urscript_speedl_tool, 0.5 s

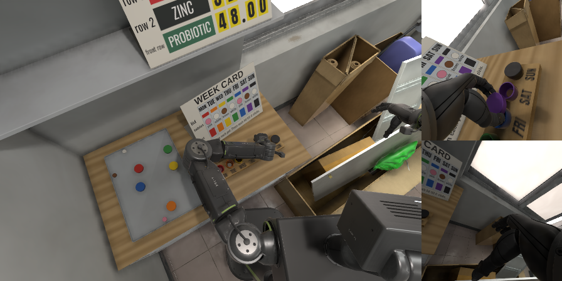R 579 638 332, 0 100 0, -6 0 100, 81, tips 13 -10 103, 18 89 104, 3 90 105, -11 90 102, -24 88 86. L 228 942 372, -1 100 0, -13 0 -99, 39, tips 13 -13 104, 20 -64 105, 6 -65 105, -8 -36 47, -18 -35 43. Base. Camera 1009, -2 92 39, 100 3 0

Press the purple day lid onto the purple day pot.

speedl(in_tool([0.000, 0.000, 0.000, 0.00, 0.00, 0.00]), a=5) # right
rq_move(0) # right
set_thumb([0.000, 0.000, 0.000]) # right
set_index([0.000, 0.000, 0.000]) # right
set_middle([0.000, 0.000, 0.000]) # right
set_ring([0.000, 0.000, 0.000]) # right
set_little([0.000, 0.000, 0.000]) # right
speedl(in_tool([0.036, -0.020, -0.002, -0.01, 0.00, 0.04]), a=5) # left
rq_move(176) # left
set_thumb([0.000, 0.000, 0.000]) # left
set_index([0.000, 0.000, 0.000]) # left
set_middle([0.000, 0.000, 0.000]) # left
set_ring([0.000, 0.000, 0.000]) # left
set_little([0.000, 0.000, 0.000]) # left
set_base([0.000, 0.000, 0.000])
